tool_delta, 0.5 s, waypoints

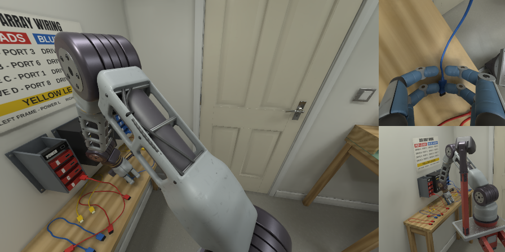R -287 581 463, 21 95 25, 75 1 -66, 10, tips 18 -13 131, 18 13 130, -18 12 129, -18 -13 130. Base. Camera 1414, 0 51 86, 100 0 0

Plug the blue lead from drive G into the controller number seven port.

R481516499484484553501t500499500i500500500m500495499r500505497 B500500500
